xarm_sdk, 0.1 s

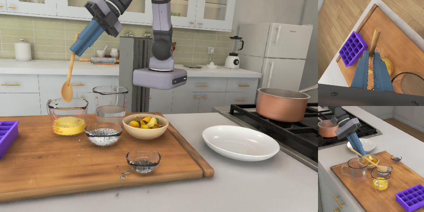R 38 -536 250, -30 -59 -75, 10 77 -63, 10. Camera 629 -1089 303, -44 85 -27, 88 48 6
arm.set_servo_cartesian([37.7, -536.0, 250.2, -139.9, -10.1, 164.4])
arm.set_gripper_position(68)

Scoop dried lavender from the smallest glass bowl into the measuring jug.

arm.set_servo_cartesian([64.7, -546.1, 272.5, -135.4, -13.2, 168.5])
arm.set_gripper_position(0)
